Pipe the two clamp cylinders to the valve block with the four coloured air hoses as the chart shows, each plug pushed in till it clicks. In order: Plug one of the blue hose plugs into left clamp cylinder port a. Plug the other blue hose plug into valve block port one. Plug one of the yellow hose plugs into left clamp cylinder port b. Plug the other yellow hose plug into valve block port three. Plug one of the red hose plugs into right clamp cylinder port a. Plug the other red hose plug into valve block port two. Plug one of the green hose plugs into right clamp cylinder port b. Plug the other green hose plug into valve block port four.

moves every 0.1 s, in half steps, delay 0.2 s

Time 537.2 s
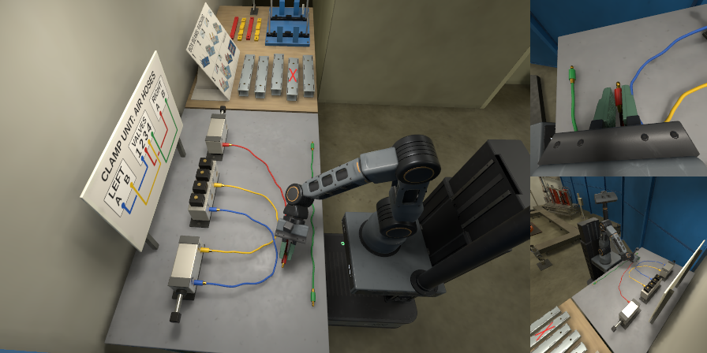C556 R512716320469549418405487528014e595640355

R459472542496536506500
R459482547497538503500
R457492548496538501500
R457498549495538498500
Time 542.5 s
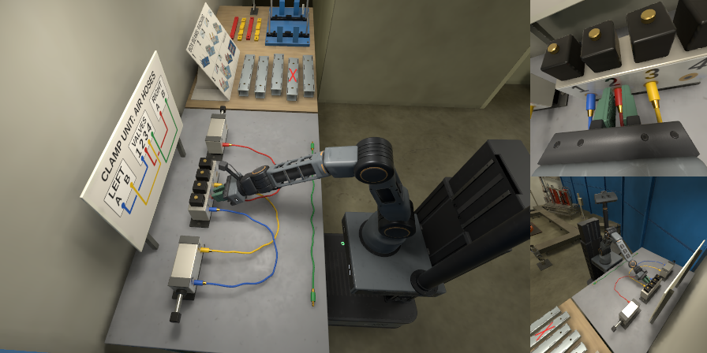C556 R453716373414551499505511599014e570649361

hold
hold
hold
hold
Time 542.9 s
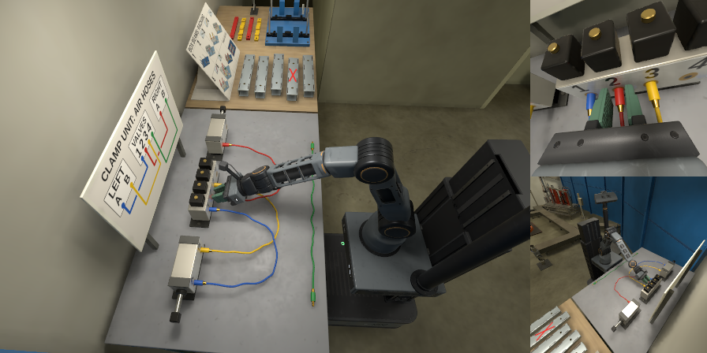C556 R453716373414551499505511599024e570649360

hold
R516482502501504502510
R537462507501508502500
R562450520498516501500
R580458537496524495500
R588476553496532491500
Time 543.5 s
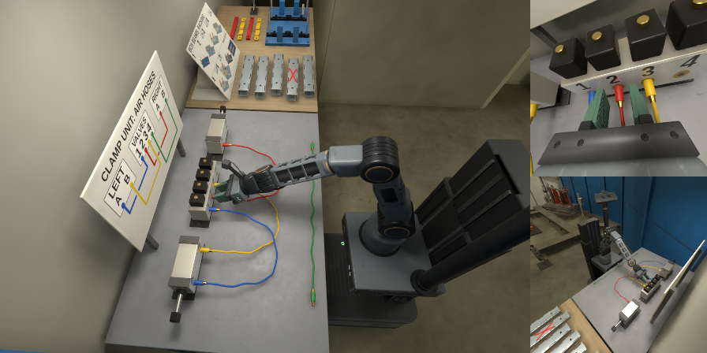C556 R459711374413550502509511599034e578645359

R590492563496538489500
R585504567496540491500
R583506566497540493500
R581506567498540494500
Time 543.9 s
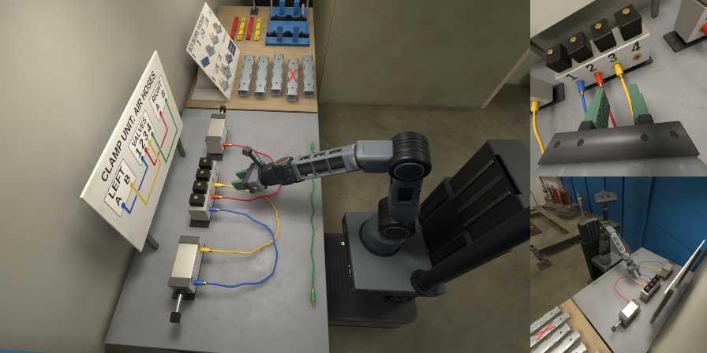C556 R477706385419555521532513594034e593640357

R579506563498542494500
R577506562500542496500
R577506562501542497500
R577504562501542497500
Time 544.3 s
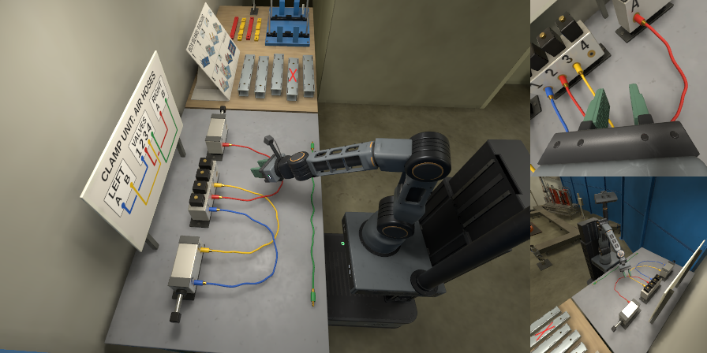C556 R491707397428558539555512583034e600639356

R576504560502542499500
R575504558504542500500
R573504557504542500500
R573504557505542502500
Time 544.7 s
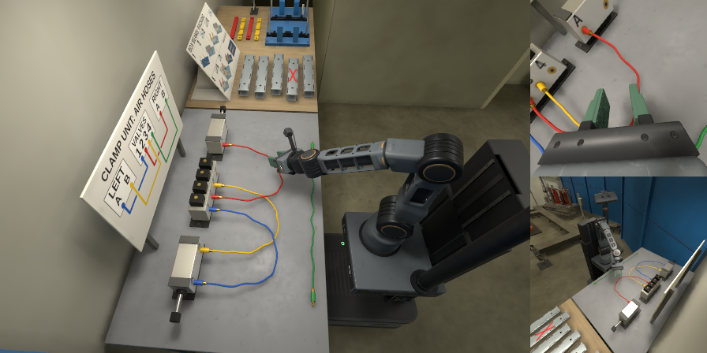C556 R509708411446558560579511560034e607639354

R575502558505542502500
R575502558508542503500
R574502556510540503500
R574510556509540501500
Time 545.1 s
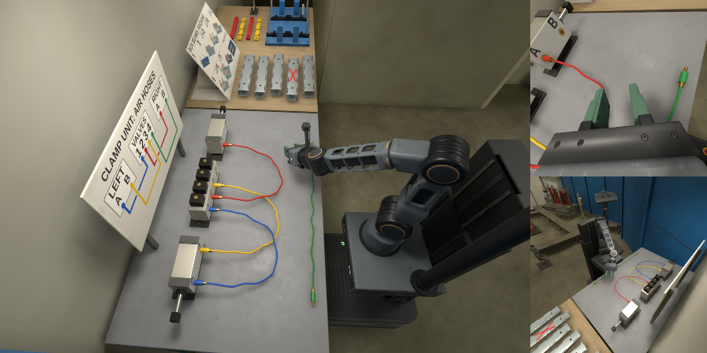C556 R523709422462556574592511538034e609639353

R574518556507540497500
R567540555506538493500
R554560549504536488500
R533568534500526485500
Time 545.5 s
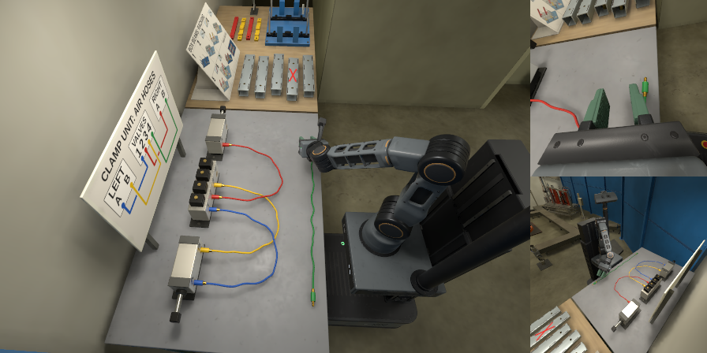C556 R538710433484551585599510512034e607639354

R515560520499514487500
R506536509499506492500
hold
hold
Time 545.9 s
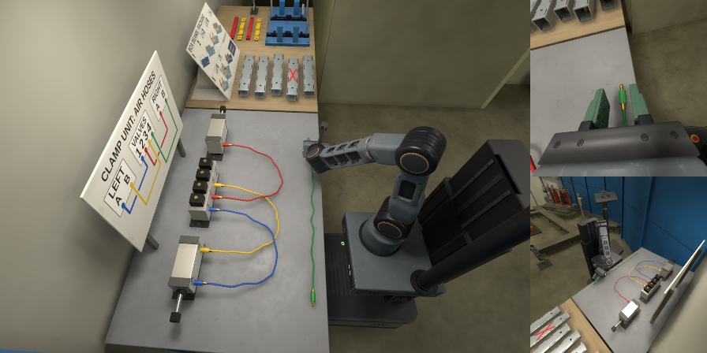C556 R546723441505550586600501494034e595640362

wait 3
R501502502
R501506504
R501510504500502500490
R500512504
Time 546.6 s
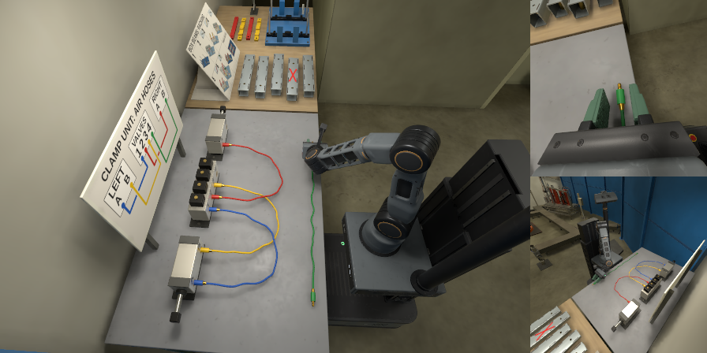C556 R546725442506550586600500493034e593641364

R500512504
R501510504
R501510502
R499512503
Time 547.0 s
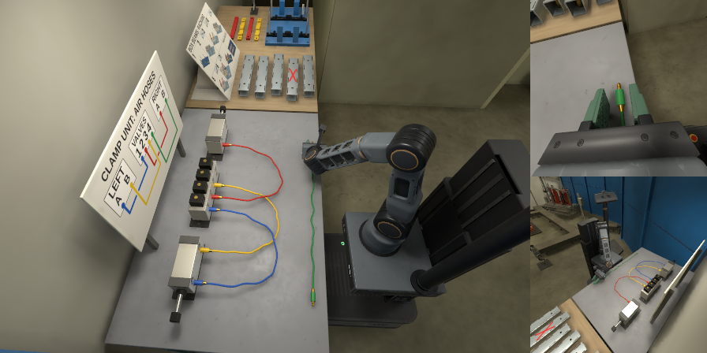C556 R546727443507550586600500492029e592641365

R500512504
R501512504
R500500500
hold
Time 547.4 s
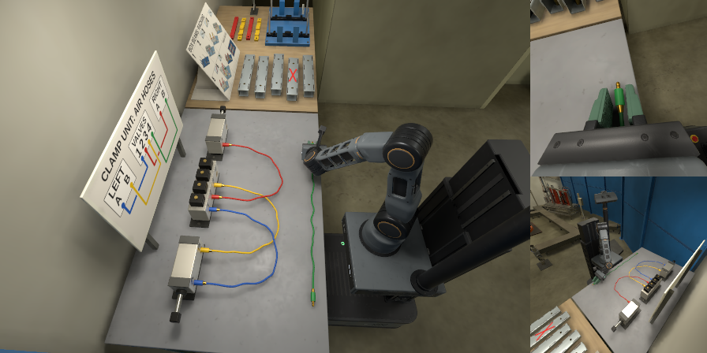C556 R546729443507550586600500492024e590642366

hold
hold
hold
hold
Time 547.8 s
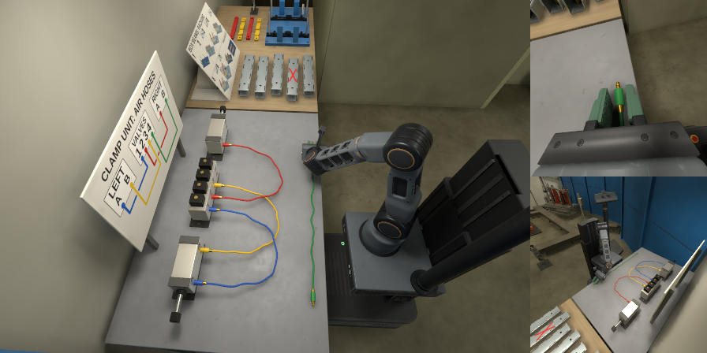C556 R546729443507550586600500492024e590642366

R500500500500500500476
hold
hold
hold
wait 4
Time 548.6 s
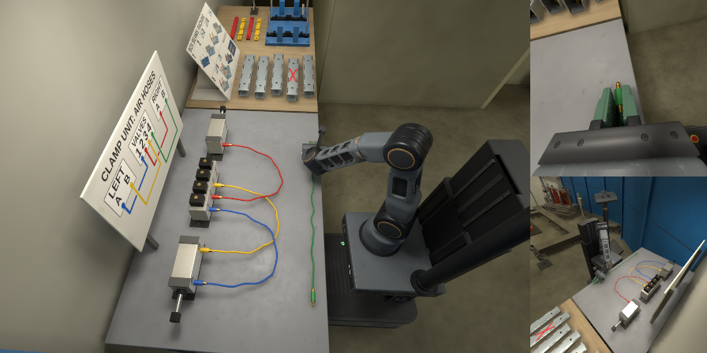C556 R546729443507550586600500492014e590642366

R493480503500494506500
R484456504500488511500
R473436507501478513500
R459428510502470514500
R447436513500466511500
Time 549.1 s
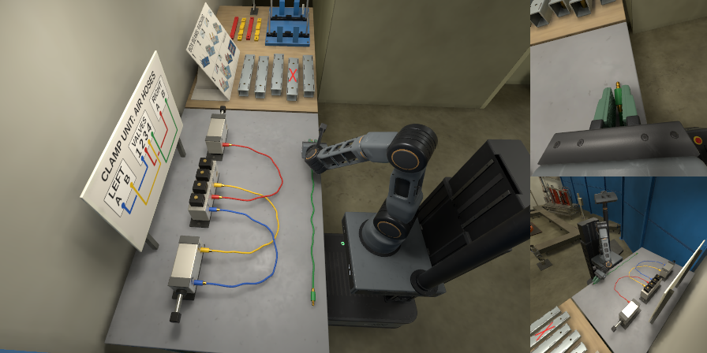C556 R545725443502550586600504496013e594641364

R437450515499464507500
R429470516496462501500
R427484517495462498500
R429496516497462497500
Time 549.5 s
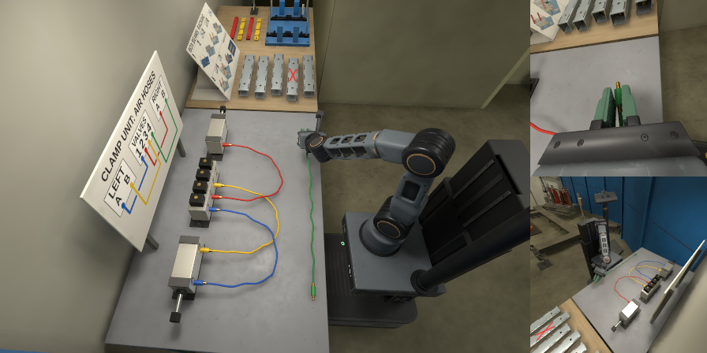C556 R532711446475550583597511522013e600640360

R431500515496462495500
R432502514496460495500
R432502514499460496500
R434502514500462496500
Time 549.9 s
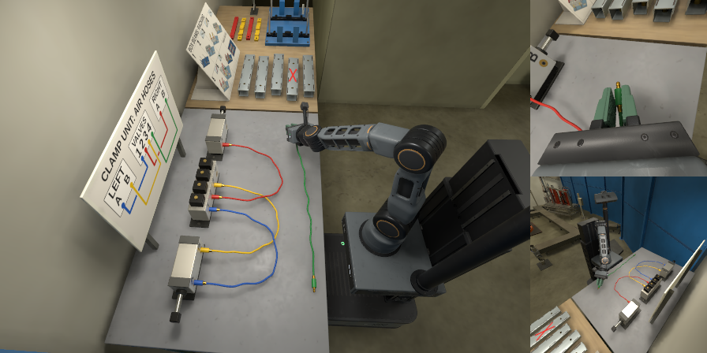C556 R517710449455554571587509547013e594641365

R434502514500462496500
R434500514500462496500
R434500514501462497500
R436500513504462499500
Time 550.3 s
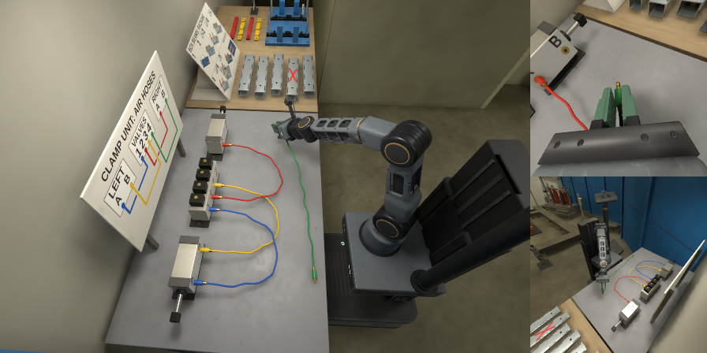C556 R503710452439556557571507570013e588644373

R436500513506462500500
R434500514506462500500
R434502514506462500500
R434504514507462501500
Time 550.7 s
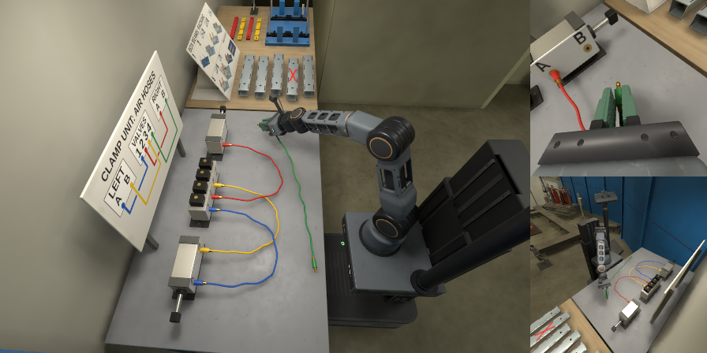C556 R490710455427555540550503587013e581649381

R434506514510462503500
R432512512510464503500
R435518509510466503500
R444524505508472503500
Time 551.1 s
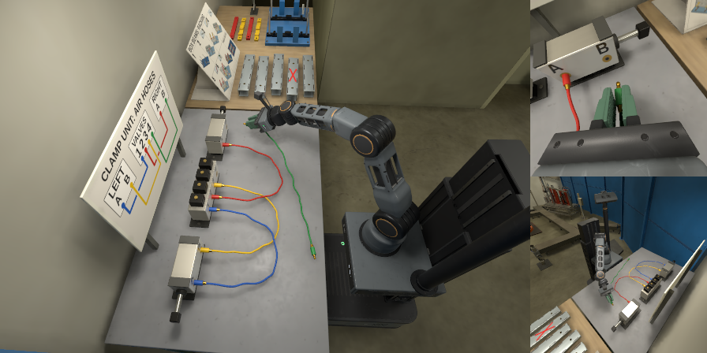C556 R476711457418553521524498597013e572658390

R457524505505480502500
R475518502
hold
hold
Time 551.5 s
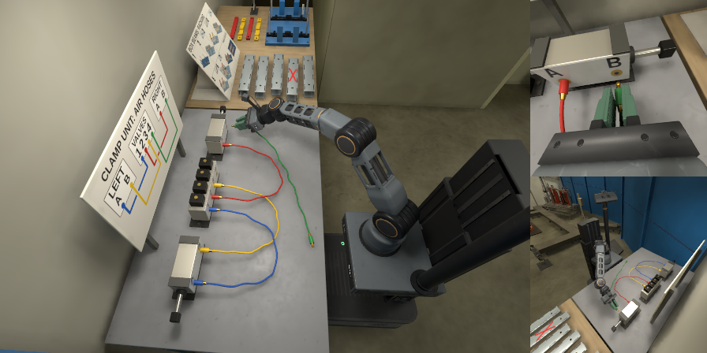C556 R465716458415551509506493600013e566666396

hold
R490500502
R483498500
R481500501
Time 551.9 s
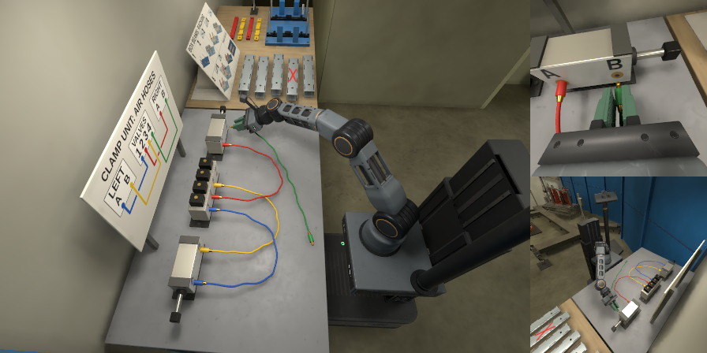C556 R465716458414551509506493600013e566666396

R483500500
R481500501
R481498501
R480498499501500502500
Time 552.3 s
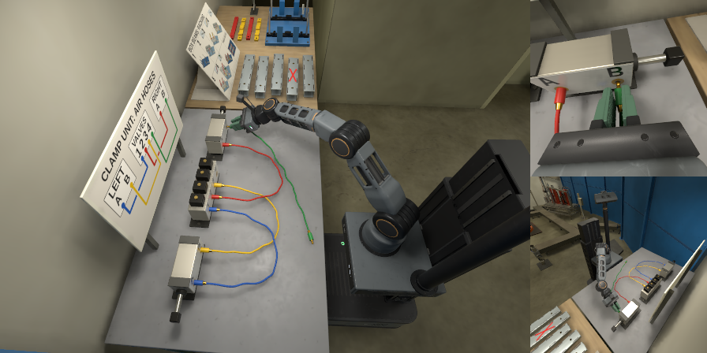C556 R461716458414551509506494600013e563669397

R477500501
R478500500
R476500499
R476500499
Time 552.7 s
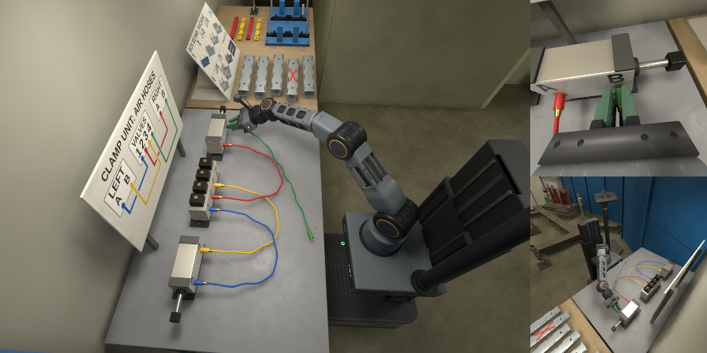C556 R459716458415552509506493600013e562671398

hold
R478500498
hold
R480500497
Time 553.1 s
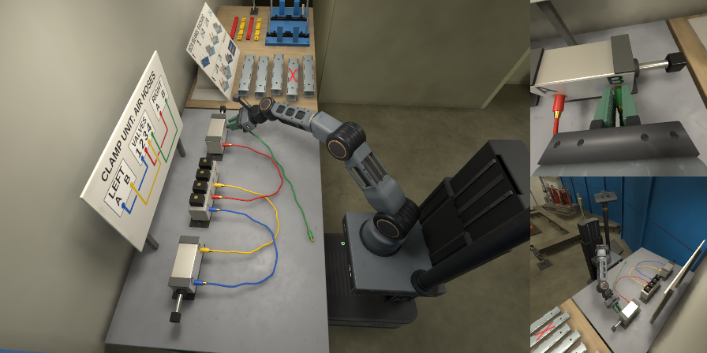C556 R459716459415552509506493600013e562671398

R490500496
R504500494501498502510
R505500496501498502508
R505500496
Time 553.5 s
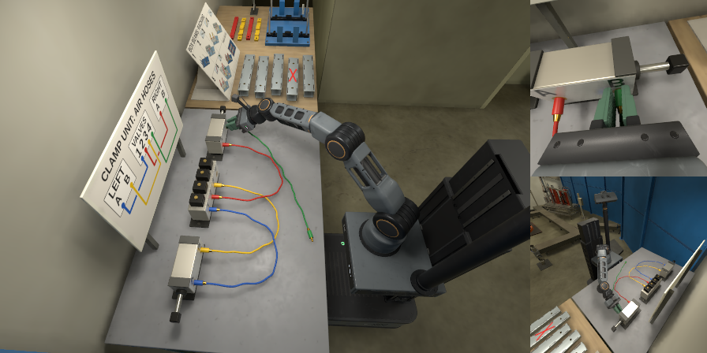C556 R458716458415551510507493600013e561671397

hold
hold
R503500503
hold
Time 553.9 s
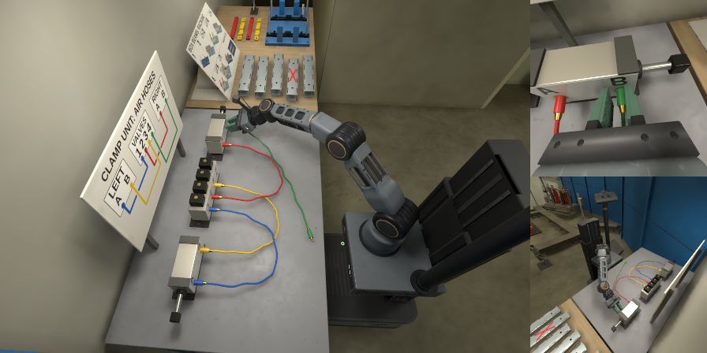C556 R458716458414551509506493600021e562671397

hold
hold
R499500498
R497500497
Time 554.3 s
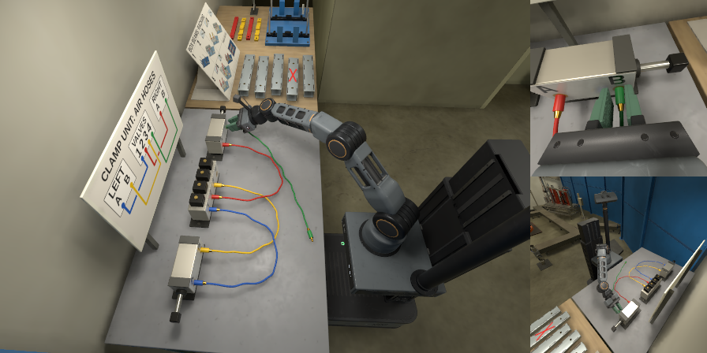C556 R459716458414551509506493600021e562671397

R499496498500500500513
R512482497
R530468494502498499500
R547458479505490496500
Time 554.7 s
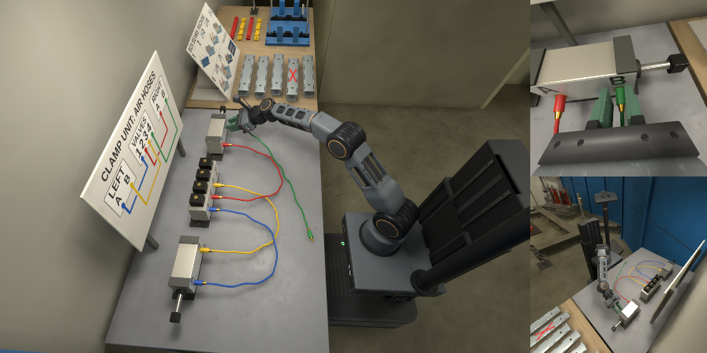C556 R459716458414551509506493600021e562670397

R559458459508484493500
R562470434508478488500
R561486415507472486500
R556500408506468487500
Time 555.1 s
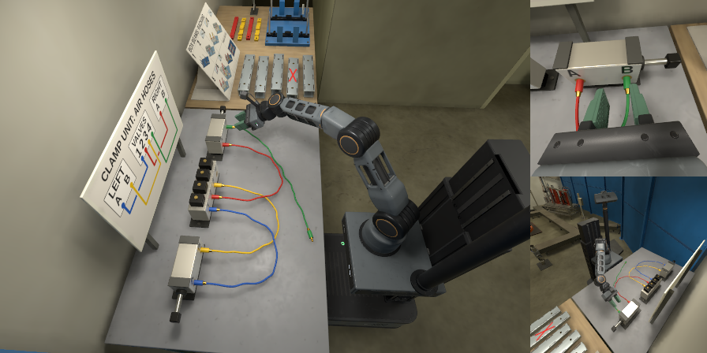C556 R471707450416554503496488599034e571658390

R555504407504464488500
R552506406504464488500
R551506408504464490500
R550506411505462491500
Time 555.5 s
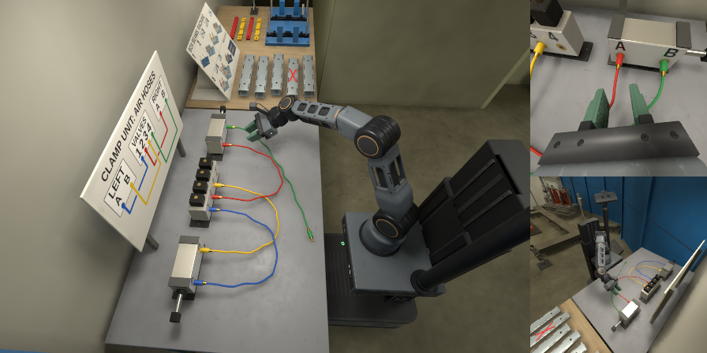C556 R481707434421560488475486596034e578651384

R550506415505462491500
R548506416503462492500
R548504416504462494500
R547504419503462497500
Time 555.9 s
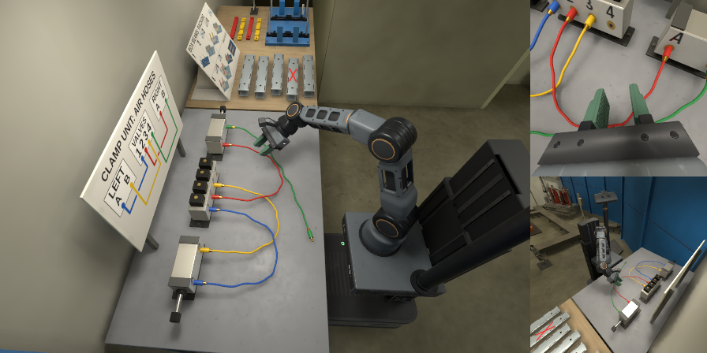C556 R492708416430566471450484585034e584646376

R546504421503462497500
R545506424501462497500
R545504424501462497500
R546504426500462500500
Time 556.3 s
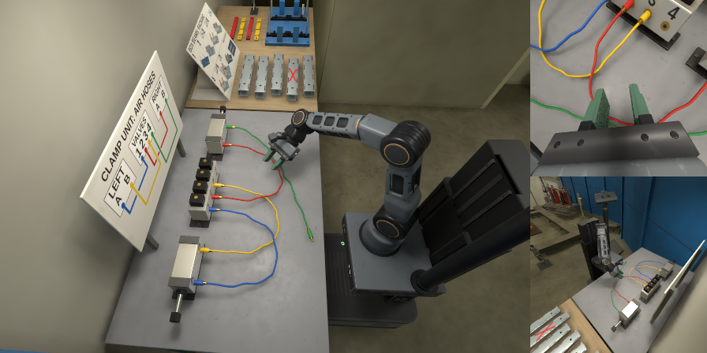C556 R502708399441568456429483569034e590643369

R546504426500462500500
R544504426499462498500
R544502426499462498500
R543502431498462501500
